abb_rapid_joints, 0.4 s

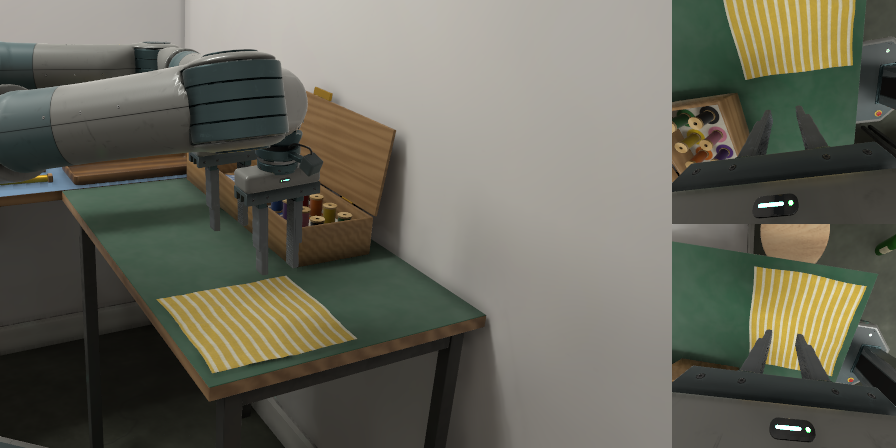R joints 121 56 -124 122 -82 73 -30, 517 -316 862, 6 1 -100, -100 1 -6, 44. L joints 89 1 -83 96 87 -98 4, 519 -122 863, 5 1 -100, -100 1 -5, 44. Torso joints 568. Base. Camera -29 -1289 1382, 52 77 -37, 84 -53 8
T_ROB_R: MoveAbsJ [121.4,56.1,-124.1,121.9,-82.1,73.2,-29.6], vmax, fine, tool0;
T_ROB_R: g_MoveTo 43.9;
T_ROB_L: MoveAbsJ [89.3,0.9,-83.0,96.2,86.9,-97.5,4.3], vmax, fine, tool0;
T_ROB_L: g_MoveTo 43.9;
Set_torso [567.9];
Set_base [0.0,0.0,0.0];

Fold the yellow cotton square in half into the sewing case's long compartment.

T_ROB_R: MoveAbsJ [119.8,66.2,-122.7,121.7,-83.6,79.0,-37.9], vmax, fine, tool0;
T_ROB_L: MoveAbsJ [88.1,-7.8,-83.6,88.9,86.9,-96.7,5.8], vmax, fine, tool0;
